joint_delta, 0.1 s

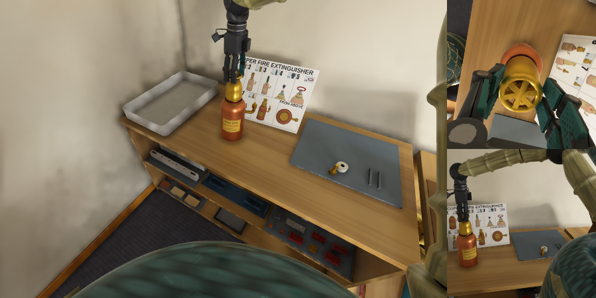R joints 130 1 45 74 -35 -70 -27, 821 113 311, 0 0 -100, 95 -31 0, 56. Torso joints 570. Camera 127 16 657, 66 13 -74, 20 -98 0

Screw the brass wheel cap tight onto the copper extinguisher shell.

R523472446500561520733489 T499
